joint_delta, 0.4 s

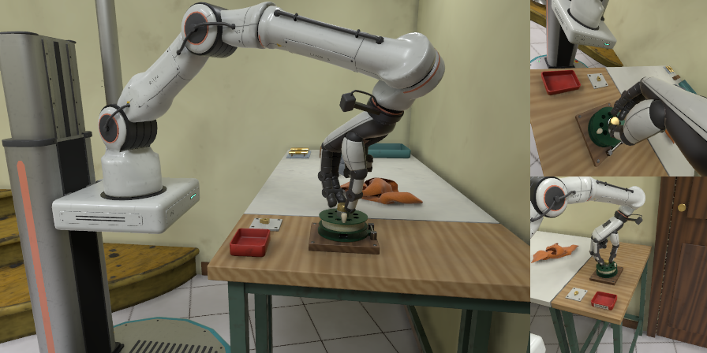R joints 22 48 60 -27 130 166, 609 -158 90, -1 0 -100, -56 83 0, 21, tips 22 45 177, 34 88 178, 9 87 178, -14 57 94, -31 56 85. Torso joints 443. Base. Camera 564 -910 310, -15 96 -22, 99 15 -2

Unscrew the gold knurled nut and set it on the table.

R498504505503489496492t500501500i500492500m500493500r500500500l500500500 B500500500
